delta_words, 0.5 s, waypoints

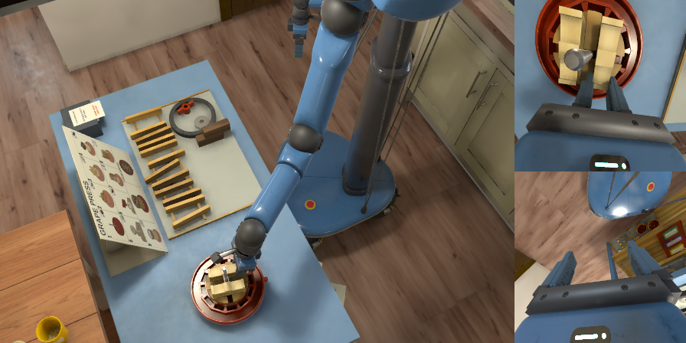R 131 1466 1423, 0 100 0, -7 0 -100, 94. L -80 1475 545, -19 98 -5, -22 0 98, 27. Base. Camera 2355, -2 86 51, 100 2 0

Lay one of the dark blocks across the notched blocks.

L up 7 tipaway 0 open 7 B500500500
